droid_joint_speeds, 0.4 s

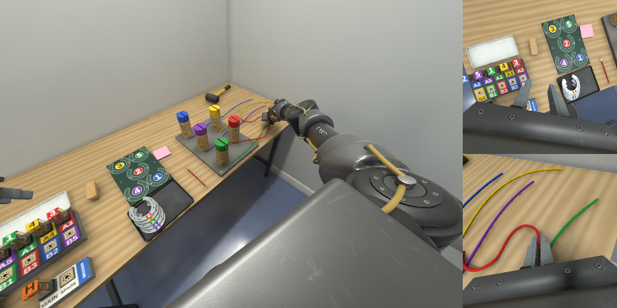R joints 73 42 -120 27 -19 -1 -47, 705 -715 820, 58 -43 -69, -59 -80 0, 5. L joints 121 50 -106 119 -72 2 -38, 537 298 1088, 39 -13 -91, -31 -95 0, 33. Torso joints 734. Base. Camera 116 -43 1428, 56 -36 -74, -54 -84 0

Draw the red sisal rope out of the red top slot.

[-0.01, 0.00, 0.00, -0.01, 0.00, 0.01, 0.00, 0.78, 0.00, 0.00, 0.00, 0.00, 0.00, 0.00, 0.00, 0.70, 0.000, 0.000, 0.000, 0.000]
